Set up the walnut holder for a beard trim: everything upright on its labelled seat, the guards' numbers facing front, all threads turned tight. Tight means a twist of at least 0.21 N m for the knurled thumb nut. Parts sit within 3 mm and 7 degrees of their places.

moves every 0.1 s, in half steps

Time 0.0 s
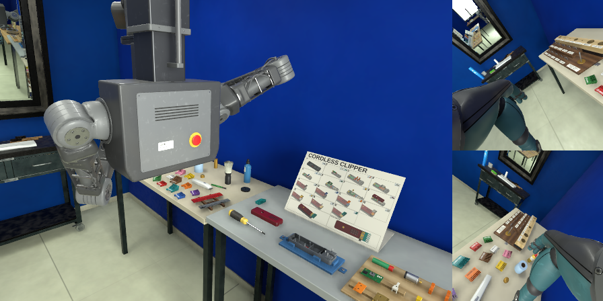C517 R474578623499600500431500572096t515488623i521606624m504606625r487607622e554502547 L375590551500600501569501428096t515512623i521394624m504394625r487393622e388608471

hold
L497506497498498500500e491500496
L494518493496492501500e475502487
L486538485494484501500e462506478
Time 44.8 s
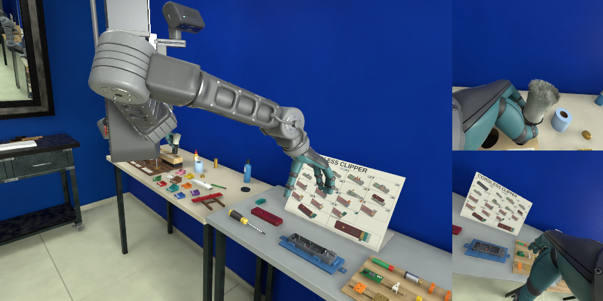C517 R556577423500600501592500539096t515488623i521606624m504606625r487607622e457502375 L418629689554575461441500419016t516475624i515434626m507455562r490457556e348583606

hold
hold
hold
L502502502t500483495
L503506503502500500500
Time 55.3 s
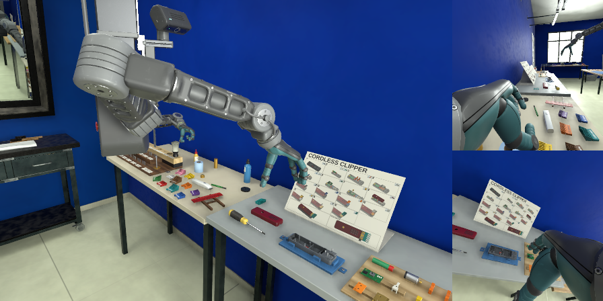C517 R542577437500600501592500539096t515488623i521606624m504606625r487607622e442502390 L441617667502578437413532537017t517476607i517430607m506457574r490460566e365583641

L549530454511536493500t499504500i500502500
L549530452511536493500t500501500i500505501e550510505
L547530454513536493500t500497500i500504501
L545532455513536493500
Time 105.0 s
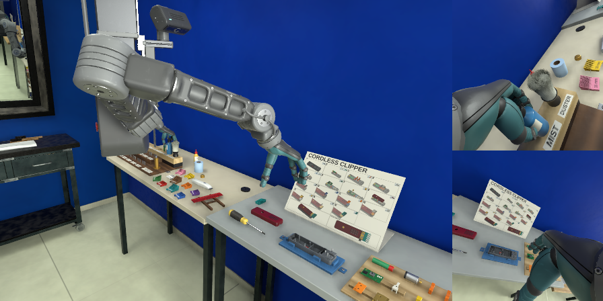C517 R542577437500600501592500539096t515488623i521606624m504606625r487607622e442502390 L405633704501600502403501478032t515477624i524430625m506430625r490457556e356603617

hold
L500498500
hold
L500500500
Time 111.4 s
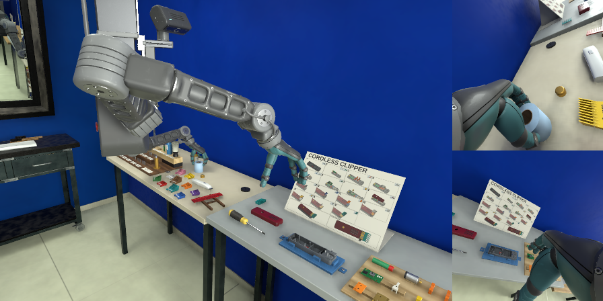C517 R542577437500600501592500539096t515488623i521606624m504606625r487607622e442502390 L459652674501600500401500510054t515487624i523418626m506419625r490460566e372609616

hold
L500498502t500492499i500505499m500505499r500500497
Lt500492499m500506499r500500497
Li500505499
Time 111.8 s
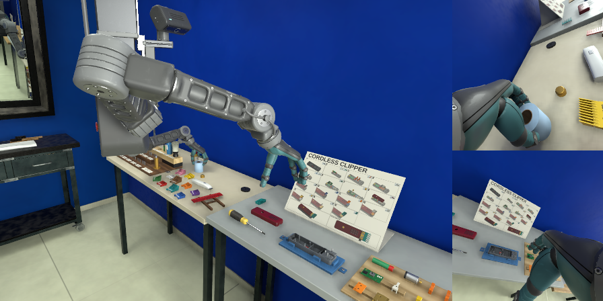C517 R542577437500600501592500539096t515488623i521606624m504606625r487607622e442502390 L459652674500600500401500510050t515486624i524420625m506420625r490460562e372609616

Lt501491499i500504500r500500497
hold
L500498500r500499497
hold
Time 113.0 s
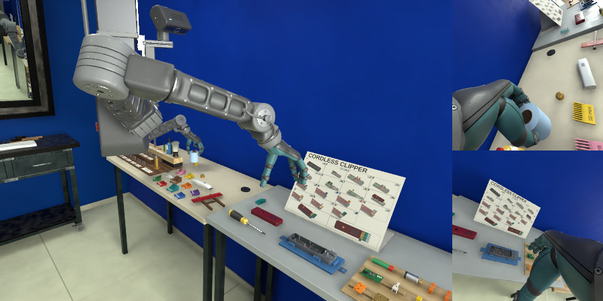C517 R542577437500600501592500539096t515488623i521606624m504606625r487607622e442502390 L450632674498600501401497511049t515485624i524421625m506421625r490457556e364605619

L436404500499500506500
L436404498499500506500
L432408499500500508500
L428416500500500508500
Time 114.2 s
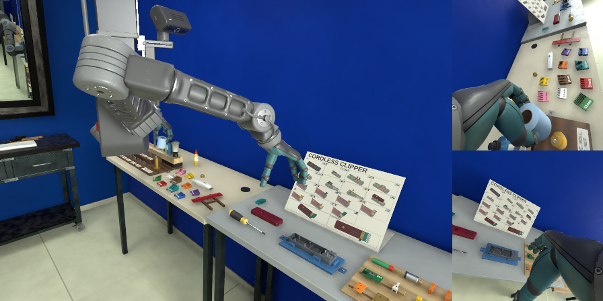C517 R542577437500600501592500539096t515488623i521606624m504606625r487607622e442502390 L399615673480598502403480510049t515485624i524421625m506421625r490457556e335592611

L461562499
L480542501500500502500
L492522502500500502500
hold
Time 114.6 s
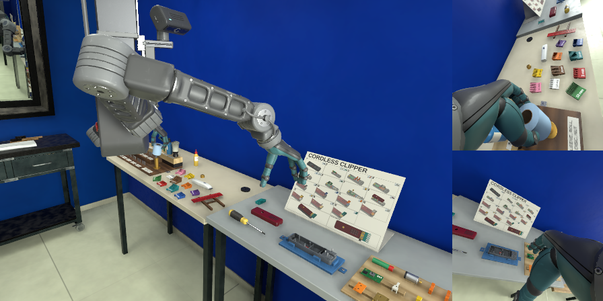C517 R542577437500600501592500539096t515488623i521606624m504606625r487607622e442502390 L393625673478598502403478510049t515485624i524421625m506421625r490457556e333593606

L500502500
hold
hold
L502502500
L502506500
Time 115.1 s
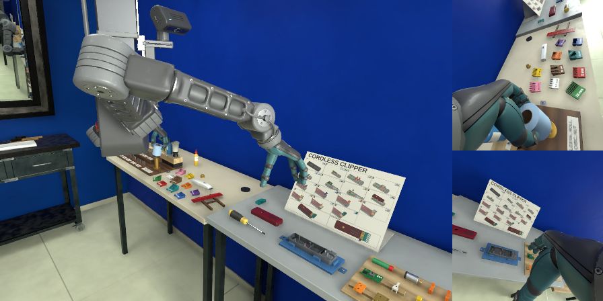C517 R542577437500600501592500539096t515488623i521606624m504606625r487607622e442502390 L394626673478598502403478510049t515485624i524421625m506421625r490457556e333593606

L502510500
L500512500
L500512502
L502512502
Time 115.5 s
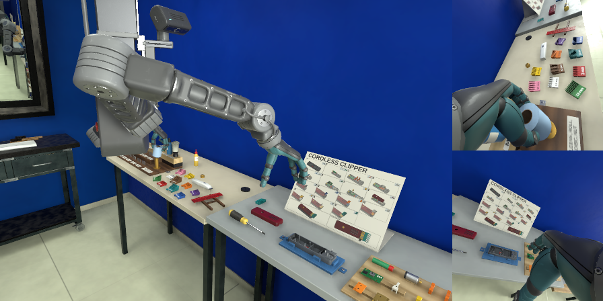C517 R542577437500600501592500539096t515488623i521606624m504606625r487607622e442502390 L394628673478598502403478510049t515485624i524421625m506421625r490457556e334594606

L502510502502500502500
L502510500
L500512498
L500512500
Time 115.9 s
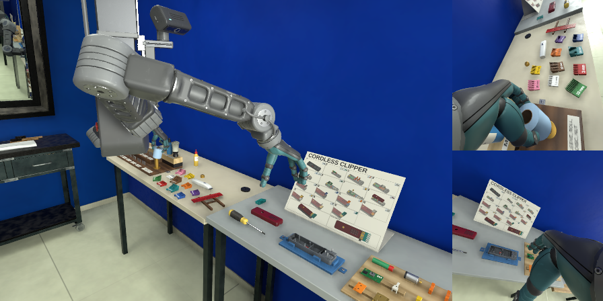C517 R542577437500600501592500539096t515488623i521606624m504606625r487607622e442502390 L394631673477597503403477510049t515485624i524421625m506421625r490457556e334594605

L500510500
L498504500
L494502501
L492500502
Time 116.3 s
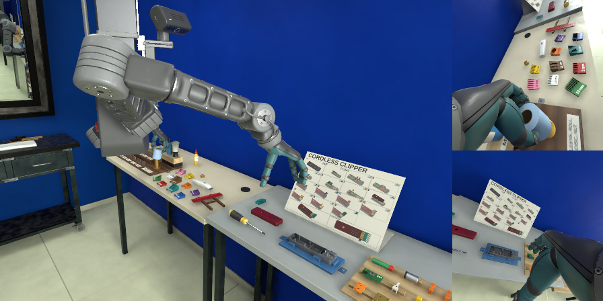C517 R542577437500600501592500539096t515488623i521606624m504606625r487607622e442502390 L393632673477597503403477510049t515485624i524421625m506421625r490457556e334594605

L492502502500500498500
L492504500499500494500
L490506500500500490500
L490506500499500486500
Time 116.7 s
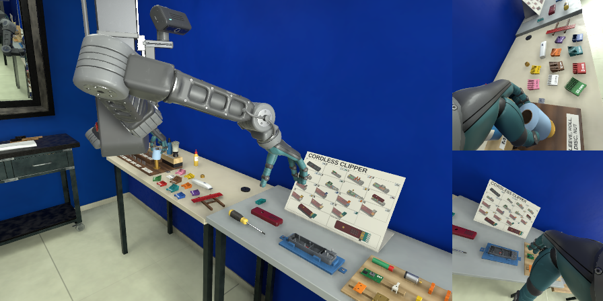C517 R542577437500600501592500539096t515488623i521606624m504606625r487607622e442502390 L392633673482598503402482510049t515485624i524420625m506420625r490457556e333595603

L488508503498500482500
L490510502498500482500
L490510500498500482500
L492510500498500484500
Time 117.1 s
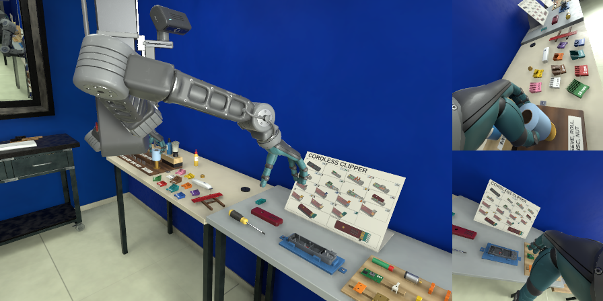C517 R542577437500600501592500539096t515488623i521606624m504606625r487607622e442502390 L390635674496600501401495511049t515485624i524421625m506421625r490457556e334598599

L496510501499500488500t501492499i499504500m500503500
L498512500
L500512500500500498500
L500512500
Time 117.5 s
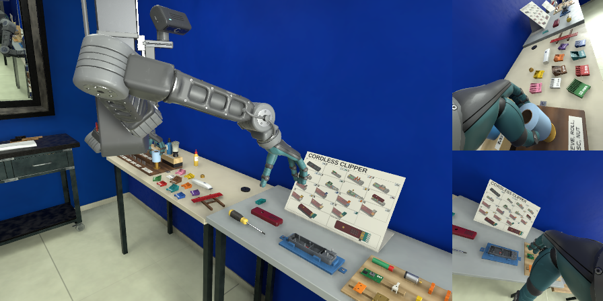C517 R542577437500600501592500539096t515488623i521606624m504606625r487607622e442502390 L390637674500600501401500511049t516484624i523420626m506420625r490457556e335599597

L500512500
L500512500
L500512500
L500512500
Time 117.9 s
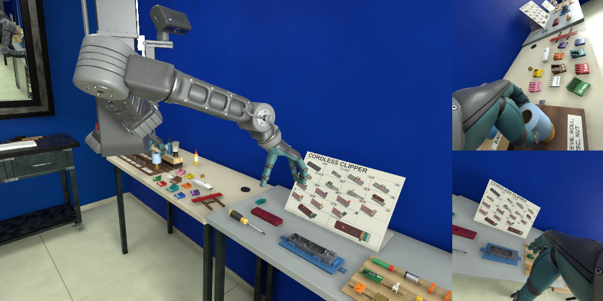C517 R542577437500600501592500539096t515488623i521606624m504606625r487607622e442502390 L390640674500600501401499511049t516484624i523420626m506420625r490457556e335599597

L500512500
L500512500
L500510500
L500510500
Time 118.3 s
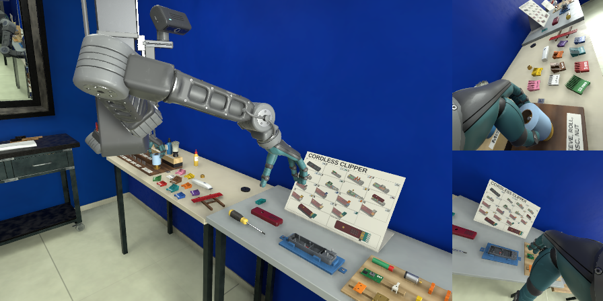C517 R542577437500600501592500539096t515488623i521606624m504606625r487607622e442502390 L390642674500600501401499511049t516484624i523420626m506420625r490457556e336600597

L500512500
L502512500
L502512500
L500512500
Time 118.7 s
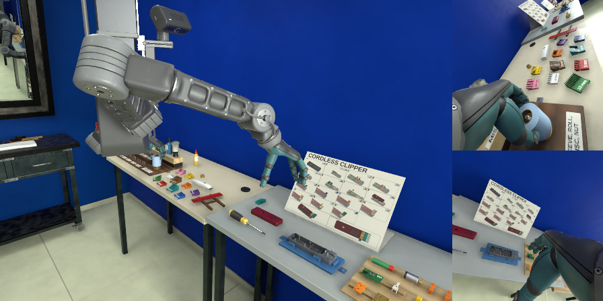C517 R542577437500600501592500539096t515488623i521606624m504606625r487607622e442502390 L390645674499600501401499511049t516485624i523420626m506420625r490457556e336600597

L500512500
L500512500
L500512500
L500512500
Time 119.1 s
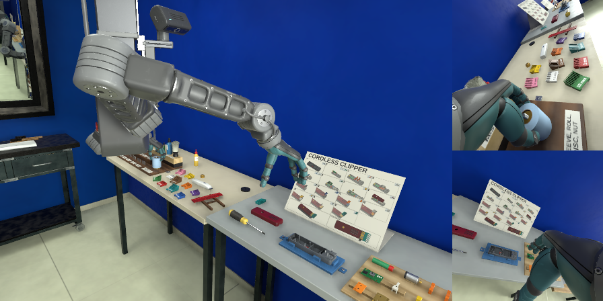C517 R542577437500600501592500539096t515488623i521606624m504606625r487607622e442502390 L390647674500600501401499511049t516484624i523420626m506420625r490457556e337601596

L500512500
L500512500
hold
L500500500
hold
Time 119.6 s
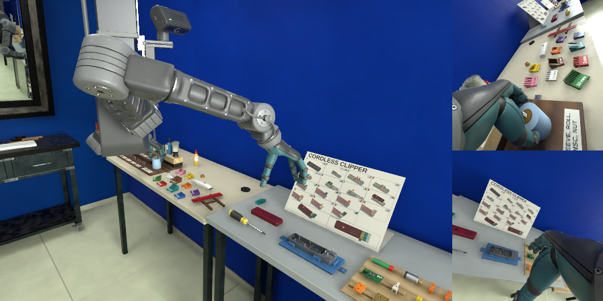C517 R542577437500600501592500539096t515488623i521606624m504606625r487607622e442502390 L390648674500600501401499511049t516484624i523420626m506420625r490457556e337601596

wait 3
Lt499493499
hold
Lt500497500i500502500m500502500
Lt501500500i500499500m500499500
Lt501502500i500497500m500498500
Lt501504500i500496500m500496500
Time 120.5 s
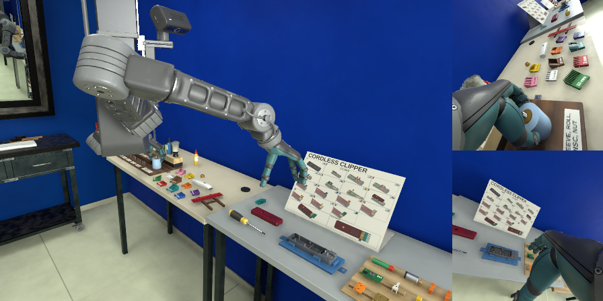C517 R542577437500600501592500539096t515488623i521606624m504606625r487607622e442502390 L390648674500600501401499511051t515486624i523419626m506419626r490457556e337601596

Lt500510500i500491500m500490500r500501503
Li500493500m500492500r500502506
Lt499506500m500496500r500503506
Lr500501506
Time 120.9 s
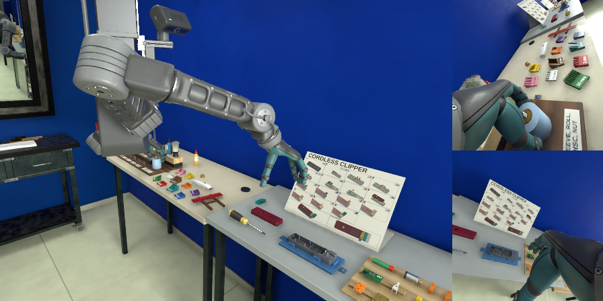C517 R542577437500600501592500539096t515488623i521606624m504606625r487607622e442502390 L390648674500600501401499511070t515495624i523411626m506410626r490460561e337601596

Lr500500504
Lr500500503
L500494500
L500488500r500500501
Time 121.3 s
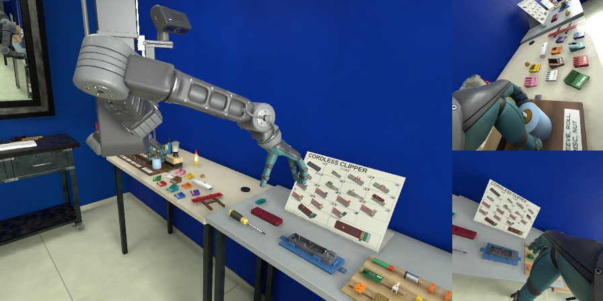C517 R542577437500600501592500539096t515488623i521606624m504606625r487607622e442502390 L390648674500600501401499511070t515496624i523411626m506411626r490460565e337601596

L502474500
L504458499
L519448492
L537448483500502500500
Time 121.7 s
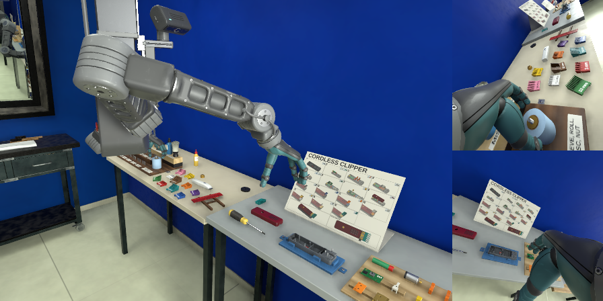C517 R542577437500600501592500539096t515488623i521606624m504606625r487607622e442502390 L391640673500600501401499511070t515496624i523411626m506411626r490460566e336600597

L561458472500506498500
L584472462498506498500
L597488455498506500500
L602502454500508500500
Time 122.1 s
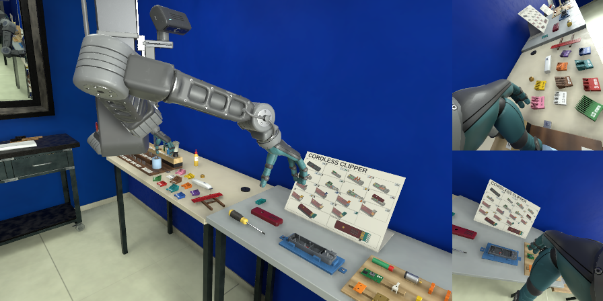C517 R542577437500600501592500539096t515488623i521606624m504606625r487607622e442502390 L407634666500600500401500515070t515496624i523411626m506411626r490460566e338601598

L602508452500508498500
L604508452500508498500
L604508452500508498500
L604508454500508498500
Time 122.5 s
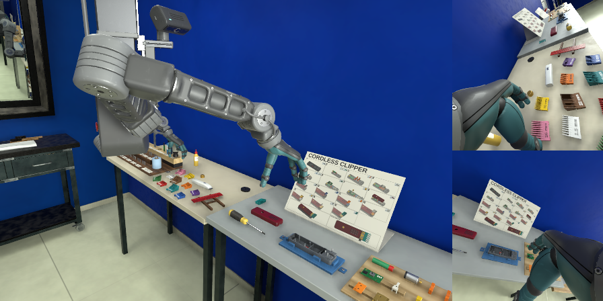C517 R542577437500600501592500539096t515488623i521606624m504606625r487607622e442502390 L429636656500600500402500520070t515496624i523411626m506411626r490460566e345605602

L602510452500506500500
L602508452500506500500e553522519
L602508452500508498500
L604510454500508498500
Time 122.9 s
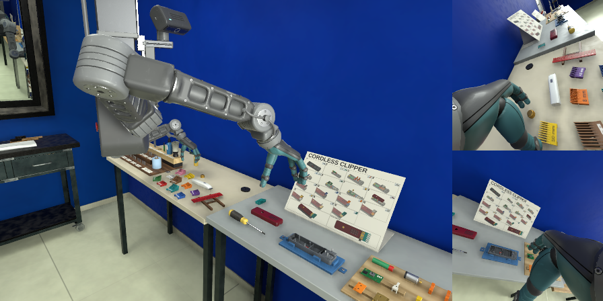C517 R542577437500600501592500539096t515488623i521606624m504606625r487607622e442502390 L450637646500600500403500525070t515496624i523411626m506411626r490460566e356609606

L602510454500506498500
L602510454500506498500
L602512452500508498500
L602514452500508500500e583516504
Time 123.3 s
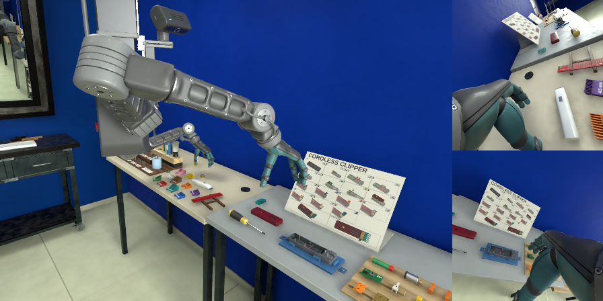C517 R542577437500600501592500539096t515488623i521606624m504606625r487607622e442502390 L472640636501600500405501530070t515496624i523411626m506411626r490460566e370612610

L602516454500508500500
L602516452500506498500
L602518454502506498500
L600520455502508498500
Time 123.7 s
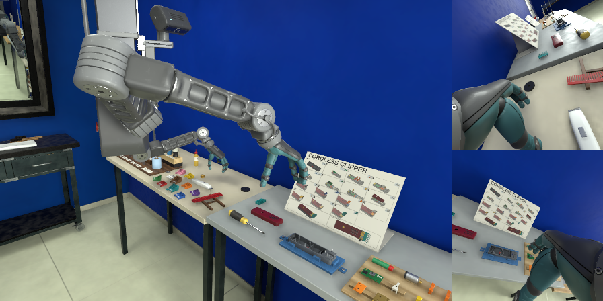C517 R542577437500600501592500539096t515488623i521606624m504606625r487607622e442502390 L493643626501600499406501535070t515496624i523411626m506411626r490460566e388614610

L602522454500508498500
L600522455500506498500
L600524453500506498500
L600526453500508500500
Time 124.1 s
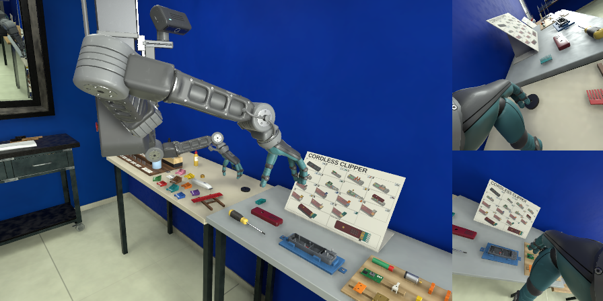C517 R542577437500600501592500539096t515488623i521606624m504606625r487607622e442502390 L514648616501600499408501540070t515496624i523411626m506411626r490460566e407612607

L593528456500506500500e581474494
L578532466502504498500e566472503
L552532478502504498500e543476507
L528528487e524484507
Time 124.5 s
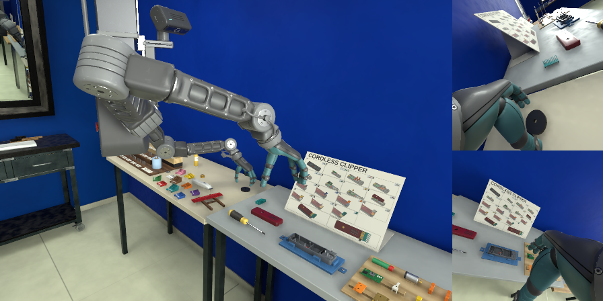C517 R542577437500600501592500539096t515488623i521606624m504606625r487607622e442502390 L531654608501600499410501544070t515496624i523411626m506411626r490460566e421607606

L509518496e508494506
L500510500
hold
L500500500
